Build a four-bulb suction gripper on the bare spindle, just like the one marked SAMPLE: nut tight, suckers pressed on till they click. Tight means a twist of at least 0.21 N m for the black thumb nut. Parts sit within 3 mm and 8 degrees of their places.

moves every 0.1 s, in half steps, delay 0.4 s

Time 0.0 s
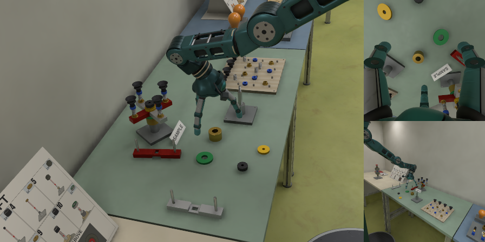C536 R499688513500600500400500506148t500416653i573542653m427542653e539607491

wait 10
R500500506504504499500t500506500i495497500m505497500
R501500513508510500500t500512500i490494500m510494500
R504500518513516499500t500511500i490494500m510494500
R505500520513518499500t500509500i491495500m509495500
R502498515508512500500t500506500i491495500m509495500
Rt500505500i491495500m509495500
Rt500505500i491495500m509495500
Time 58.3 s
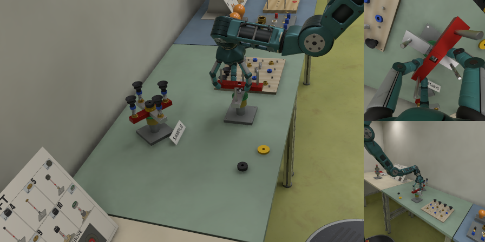C536 R519685555502600505473506404064t500488654i551530653m457525652e574627509

R501510498
R501508498500496500500
R501506498
R500502500500496500500
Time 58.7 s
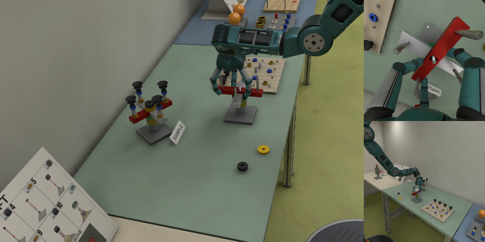C536 R519690555502600505473506404064t500488654i551530653m457525652e574627509

hold
R500502500
hold
Rt500492499i509505500m491505500
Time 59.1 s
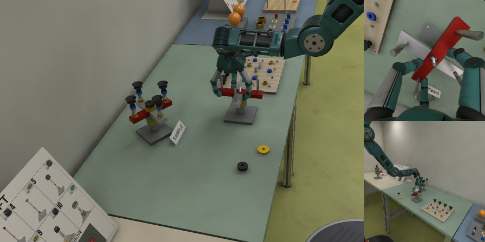C536 R519692555502600506474506403064t500488654i551530653m457525652e574627509

Ri512507498m485508499
Rt500492498i515509497
Rt500492498i510506498m491505499
R500500500t500492500i502501501m501500500
Rt500496501i497498502m504497501
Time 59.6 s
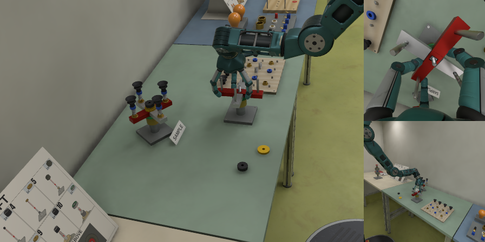C536 R519692555502600505476506403070t500485653i554531653m454527653e574627509

Rt500500501m505497501
hold
Ri498499500m502499500
hold
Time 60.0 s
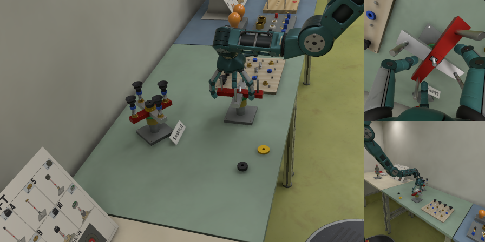C536 R519692555502600506476506403094t500475652i565538652m444532652e574627509

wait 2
R501486498t500487500i498499500m502499500
R499470496i493496500m507496500
R499454496i490494500m511494500
R499444496i490494500m510494500
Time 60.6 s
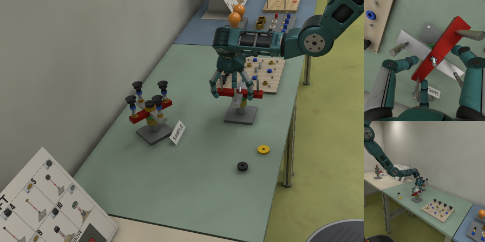C536 R519692555502600506476506403086t500476653i561535653m448530652e574627509

R499448498i490494500m510494500
R501458496i490494500m510494500
R507460481498494499500i490494500m504498500
R515460458498488499500i490494500m504497500
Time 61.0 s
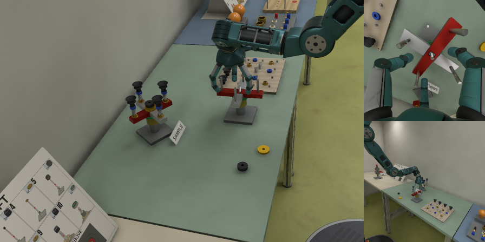C536 R519685554502600506475506403083t500463653i553531652m456525652e575628508

R526478432498480501500i490494500m503498500
R533500414498474501500t500503499i498499499m504498499
R537520406496472499500t500509498i493496498m511494497
R535530408496472499500t500499500i496498500m501500500
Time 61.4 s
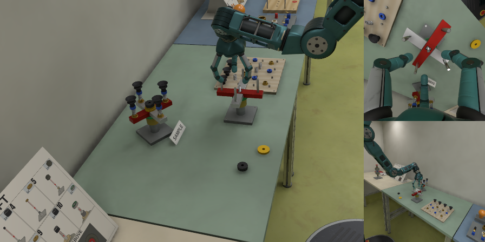C536 R520675551501600505478505403067t500463653i541524652m465520653e575629508

R532538411496474499500i497498501
R531544415496474499500t500495501
R530552419496474499500
R529558421496476501500
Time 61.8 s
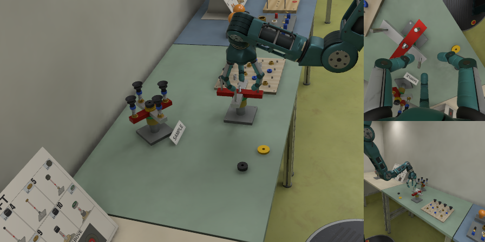C536 R527676533500600504497504400052t500468651i534519651m472516651e586635499

R527566429496480501500
R525572438496482499500
R516574455498486499500
R510570470498490499500
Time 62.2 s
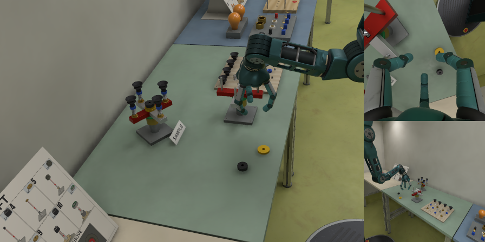C536 R533686515500600502516502401057t500463652i532519653m469518652e599640492

R506554485
R503538497
R500520500499500502500
hold
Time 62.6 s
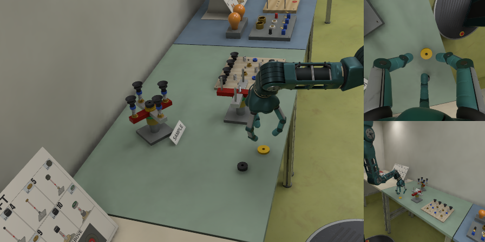C536 R537701503500600500528500404057t500463652i532518653m469518652e607642490

hold
hold
R499510502t500505500i495497500m504498500
R501522502
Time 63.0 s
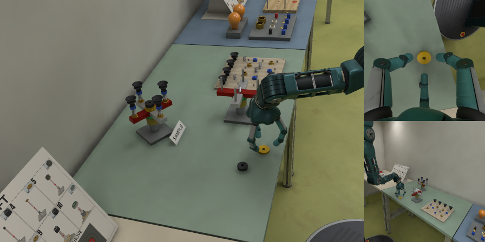C536 R537708502500600500529500404057t500463652i532518653m469518652e608642489

R499528502t500505500m504498500
R499528502t500505500i495497500m504498500
R500522500t500505500m504498500
R500512500t500505500i495497500m504498500
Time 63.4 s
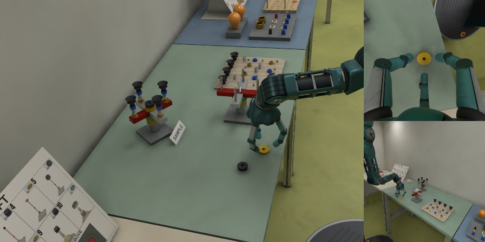C536 R537710502500600500529500404052t500466653i530517653m470517652e608642489

R500504500t500505500i495497500m504498500
Rt500505500m504498500
Rt500505500i495497500m504498500
Rt500501499i498499499m501499499
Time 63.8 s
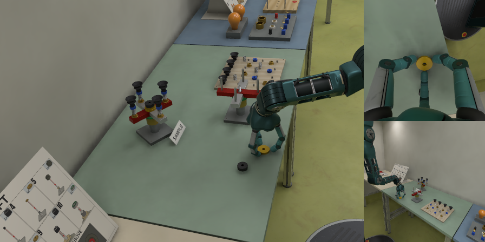C536 R537715502500600500529500404040t500472652i525514652m475515652e607642489

Rt500504498i494496497m506497497
Rt500505498i492496497m507496497
hold
hold
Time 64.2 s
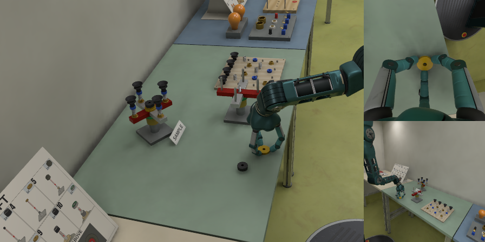C536 R538715502500600500529500404034t500476653i522513653m477513653e606641489

R501500498t500505498
R501498498
R500492500
R500484500
R500472500
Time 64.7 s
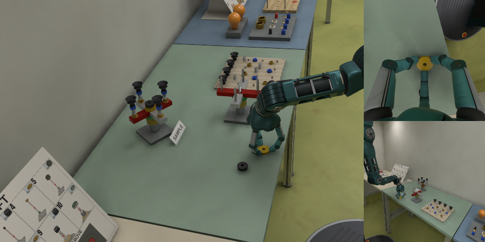C536 R537715502500600500529500404032t500476652i521512652m478513652e606642489

R499462504
R496444514500502500500
R493426525501506498500
R488416544501510498500
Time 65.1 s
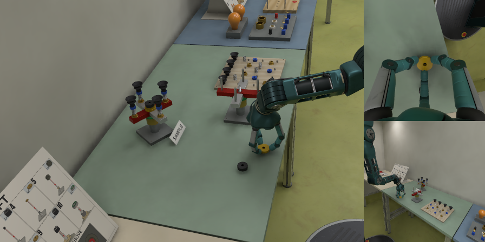C536 R537712502500600500529500404032t500477652i521512652m478513652e607642489

R484416560500512500500
R481420573500514500500
R477426579500516500500
R475434585501518498500
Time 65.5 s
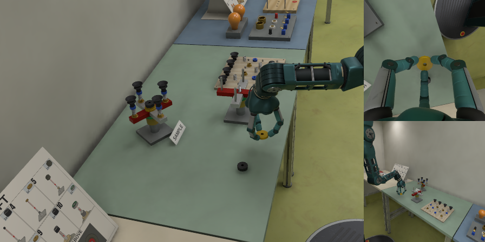C536 R536699506500600500526500404032t500477652i521512652m478513652e607642490

R474440590502518499500
R475446593502518499500
R475452593500520500500
R476464589500520500500
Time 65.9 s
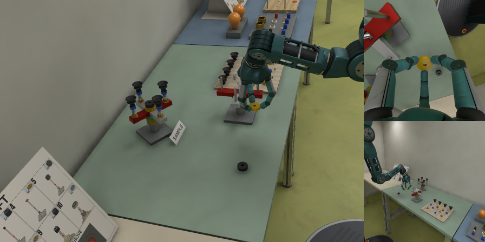C536 R533682521499600499515499401032t500477652i521512652m478513652e600640493

R479478579502516501500
R485496556502510501500
R492512531502506501500
R497512512
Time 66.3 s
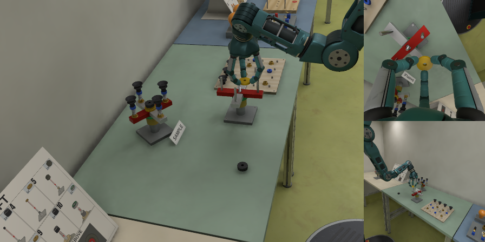C536 R527672541500600499501499400032t500477652i521512652m478513652e588636501

hold
hold
hold
R500512500
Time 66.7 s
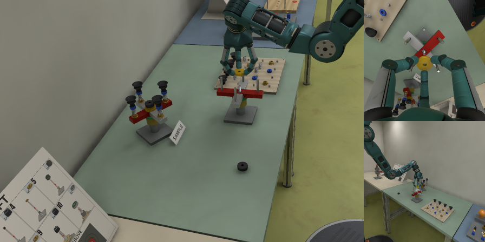C536 R525672552500600499494499400032t500477652i521512652m478513652e581632508

R501522498
R501532498
R500536500
R500538500
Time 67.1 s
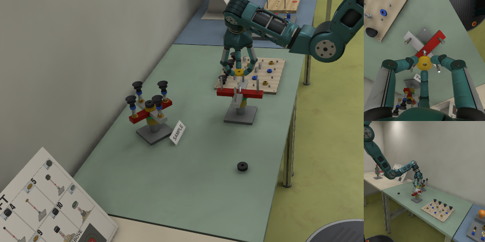C536 R525672552500600500494500400032t500477652i521512652m478513652e581632508

R500538500
R500528500
R500518500
R500512500
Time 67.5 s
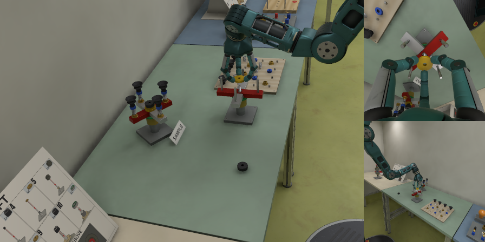C536 R525679552500600500494500400032t500477652i521512652m478513652e583633507

R501510498
hold
R500502500
hold
